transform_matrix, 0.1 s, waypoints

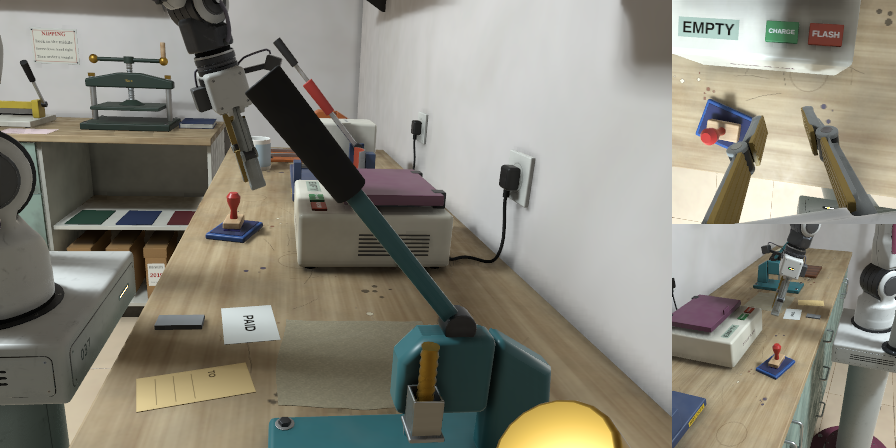R 341 237 149, 27 11 -95, 29 -96 -3, 43. Camera 388 -672 345, 11 95 -30, 99 -10 4
matrix: 0.916 0.293 0.275 0.341 0.271 -0.956 0.115 0.237 0.296 -0.030 -0.955 0.149; gripper: 0.043

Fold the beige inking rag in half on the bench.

matrix: 0.913 0.294 0.281 0.363 0.275 -0.955 0.108 0.194 0.300 -0.021 -0.954 0.149
